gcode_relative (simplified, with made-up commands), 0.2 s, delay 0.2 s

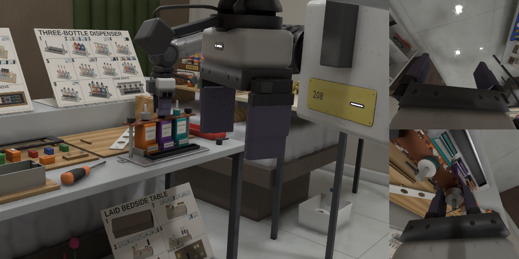R 291 -560 138, 0 0 -100, -2 100 0, 37. L 507 347 295, 0 0 -100, 0 -100 0, 94. Base. Camera 719 740 400, -37 -90 -23, -93 38 4

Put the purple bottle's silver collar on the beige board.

T1 G91 G1 X0.0 Y0.0 Z0.0 A0.0 B0.0 C-5.7 S47.7
